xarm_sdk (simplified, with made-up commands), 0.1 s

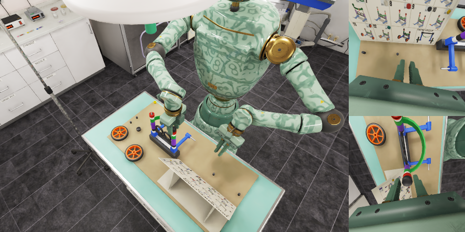R 530 67 239, 2 0 -100, -100 -8 -2, 34. L 429 251 129, 52 -9 -85, -17 -99 0, 14. Base. Camera 878 424 958, -44 -44 -78, -69 73 -2
right.set_servo_cartesian([530.1, 67.2, 238.8, -178.6, -0.1, -85.4])
right.set_gripper_position(262)
left.set_servo_cartesian([429.0, 251.3, 129.4, -179.9, -32.0, -9.8])
left.set_gripper_position(105)
base.move(0.0, 0.0, 0.0)

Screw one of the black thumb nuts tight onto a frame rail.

right.set_servo_cartesian([529.3, 66.9, 238.2, -178.7, -0.8, -58.4])
right.set_gripper_position(266)
left.set_servo_cartesian([428.9, 251.2, 129.4, -179.9, -32.0, -9.8])
